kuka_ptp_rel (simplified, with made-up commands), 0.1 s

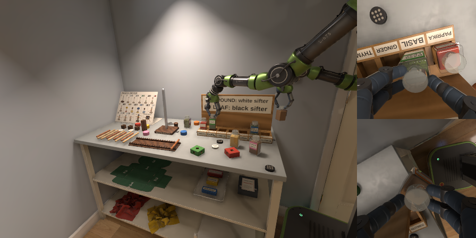R joints -13 -25 135 -14 -72 -160, 356 -183 184, 0 0 -100, -99 12 0, 28, tips 0 -23 145, 12 22 147, -12 21 146. L joints -15 37 52 -9 -51 -166, 727 62 143, -2 0 -100, 100 -6 -2, 28, tips 0 23 145, 12 -22 147, -12 -22 147. Torso joints 764. Base. Camera 224 1038 478, 61 -73 -31, -78 -62 -6

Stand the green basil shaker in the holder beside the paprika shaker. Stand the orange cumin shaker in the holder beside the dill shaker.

R: GRIP(13.3)
L: PTP_REL {A1 -0.05, A2 0.14, A3 -0.79, A4 -0.12, A5 0.63, A6 0.19}
L: GRIP(13.4)
